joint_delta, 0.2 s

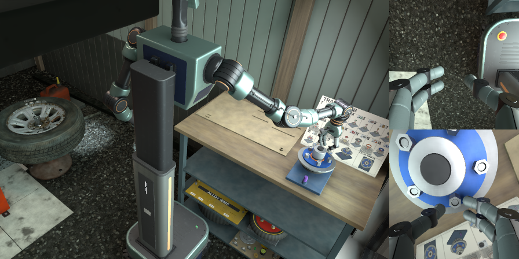R joints 35 42 48 34 -91 -89, 504 -612 1001, 0 0 -100, 47 88 0, 25, tips 0 -21 145, 12 21 146, -12 21 147. L joints -32 8 73 0 -41 90, 104 329 660, -2 12 -99, -8 -99 -12, 30, tips 0 24 145, 12 -23 147, -12 -23 147. Torso joints 886. Base. Camera -906 -781 2028, 64 45 -62, 61 -79 6

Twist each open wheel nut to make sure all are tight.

R504490470491525488500t500500500i500499500m500499500 L500500500500500500501t500500500i500500500m500500500 B500500500
